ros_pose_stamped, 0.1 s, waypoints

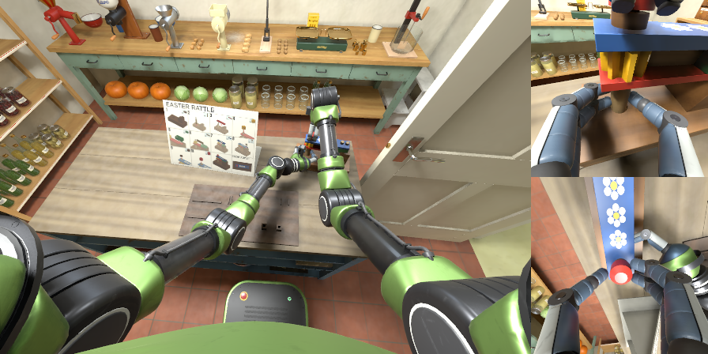R 743 -164 183, 0 0 -100, -99 17 0, 31, tips 0 -25 146, 12 23 146, -12 24 147. L 736 -161 77, 85 -40 -34, -43 -90 -1, 19, tips 0 19 145, 12 -18 145, -12 -17 145. Base. Camera 105 3 820, 54 3 -84, 6 -100 0
right_pose: {position: {x: 0.7434, y: -0.1635, z: 0.1825}, orientation: {x: -0.644, y: 0.765, z: 0.000, w: 0.002}}
right_gripper: {position: 0.0309}
right_thumb: {thumb_x: 0.0000, thumb_y: -0.0246, thumb_z: 0.1457}
right_index: {index_x: 0.0115, index_y: 0.0232, index_z: 0.1464}
right_middle: {middle_x: -0.0115, middle_y: 0.0235, middle_z: 0.1466}
left_pose: {position: {x: 0.7358, y: -0.1614, z: 0.0770}, orientation: {x: 0.799, y: -0.180, z: 0.561, w: 0.123}}
left_gripper: {position: 0.0194}
left_thumb: {thumb_x: 0.0000, thumb_y: 0.0193, thumb_z: 0.1446}
left_index: {index_x: 0.0115, index_y: -0.0175, index_z: 0.1455}
left_middle: {middle_x: -0.0115, middle_y: -0.0169, middle_z: 0.1453}
base: {forward: 0.0000, left: 0.0000, turn_left: 0.000}

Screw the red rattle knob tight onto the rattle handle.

right_pose: {position: {x: 0.7431, y: -0.1636, z: 0.1820}, orientation: {x: -0.644, y: 0.765, z: 0.000, w: 0.002}}
right_gripper: {position: 0.0291}
right_thumb: {thumb_x: 0.0000, thumb_y: -0.0220, thumb_z: 0.1457}
right_index: {index_x: 0.0115, index_y: 0.0213, index_z: 0.1463}
right_middle: {middle_x: -0.0115, middle_y: 0.0216, middle_z: 0.1466}
left_pose: {position: {x: 0.7358, y: -0.1612, z: 0.0770}, orientation: {x: 0.798, y: -0.182, z: 0.561, w: 0.124}}
left_gripper: {position: 0.0050}
left_thumb: {thumb_x: 0.0000, thumb_y: 0.0012, thumb_z: 0.1376}
left_index: {index_x: 0.0115, index_y: 0.0002, index_z: 0.1385}
left_middle: {middle_x: -0.0115, middle_y: -0.0011, middle_z: 0.1395}
base: {forward: 0.0003, left: 0.0002, turn_left: -0.001}
